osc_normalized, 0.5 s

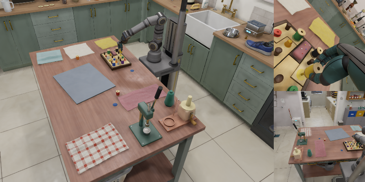R 352 -132 97, 0 0 -100, -4 -100 0, 21, tips 12 23 104, 19 55 106, 5 56 105. Base. Camera 1108 1440 1084, -39 -65 -65, -87 49 4

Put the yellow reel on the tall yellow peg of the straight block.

[0.008, -0.004, -0.058, -0.029, 0.013, 0.000, 0.86, 0.000, 0.000, 0.000, 0.000, 0.000, 0.000, 0.000, 0.000, 0.000, 0.000, 0.000, 0.000]
